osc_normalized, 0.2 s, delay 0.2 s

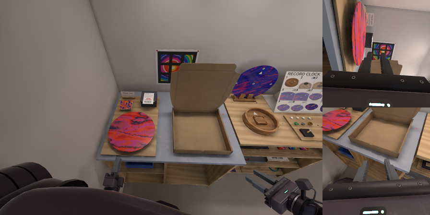R 367 -289 1002, 58 58 -57, 71 -71 0, 38. L 283 293 918, 97 26 0, 0 0 100, 20. Base. Head 17 49. Camera 126 21 1580, 63 20 -75, 30 -95 0

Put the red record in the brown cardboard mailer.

[0.000, 0.003, 0.001, 0.000, 0.000, 0.000, 0.30, 0.096, -0.002, -0.205, 0.000, 0.000, 0.000, 0.64, 0.000, 0.000, 0.000, 0.000, 0.000]
